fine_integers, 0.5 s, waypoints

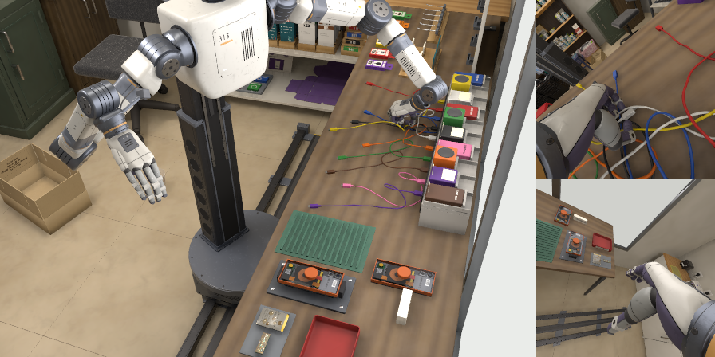R 360 -479 371, 0 0 -100, 100 0 0, 96, tips 15 -12 123, 21 106 124, 4 106 125, -13 107 122, -28 104 102. L 360 533 0, -5 10 -99, 95 30 -2, 11, tips 17 -28 107, 17 -66 108, 6 -44 74, -10 -40 66, -22 -39 60. Base. Camera 1319 -883 1237, -58 47 -66, 67 74 -6
35962,-47914,37148,-22210,-22219,-12,9600,1496,-1204,12306,2110,10565,12424,396,10633,12532,-1254,10669,12163,-2812,10437,10222,35960,53342,-30,-18016,-24488,-819,1141,1749,-2831,10681,1745,-6573,10762,631,-4371,7418,-1000,-4006,6637,-2155,-3912,5964,0,0,0

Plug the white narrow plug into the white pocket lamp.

35960,-47908,37177,-22210,-22225,-4,9600,1492,-1200,12307,2112,10562,12425,393,10631,12533,-1256,10666,12164,-2813,10435,10224,35969,53361,-70,-18011,-24486,-810,1167,1799,-2767,10616,1756,-6579,10754,629,-4379,7435,-998,-4005,6592,-2132,-3912,5967,-2,5,0
